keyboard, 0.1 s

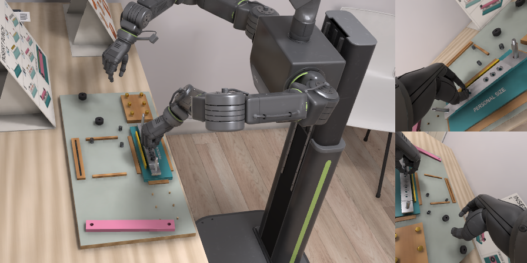R -116 1035 1530, 0 100 0, -58 0 -82, 18, tips 13 18 104, 13 61 105, 5 37 62, -8 34 56, -18 33 50. L 12 1135 1331, -1 100 0, 97 1 25, 2, tips 13 -29 104, 13 -50 105, 6 -37 60, -9 -34 53, -18 -33 48. Base. Camera 1208, 8 62 78, 99 -14 0

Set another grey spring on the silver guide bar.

L> x2
